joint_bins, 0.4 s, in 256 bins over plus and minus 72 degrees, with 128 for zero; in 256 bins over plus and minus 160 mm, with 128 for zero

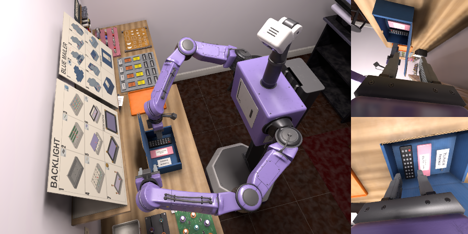R joints 112 17 61 80 -41 -84 76, 556 -54 118, 2 2 -100, -4 100 2, 40. L joints 85 41 108 58 -22 -103 -39, 632 190 237, 0 -77 -64, 100 -1 0, 50. Torso joints 726. Base. Camera 556 615 1184, -8 -57 -82, -97 23 -6

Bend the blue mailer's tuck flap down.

128 141 147 138 123 129 84 68 125 127 127 131 124 134 126 135 128 128 128 128
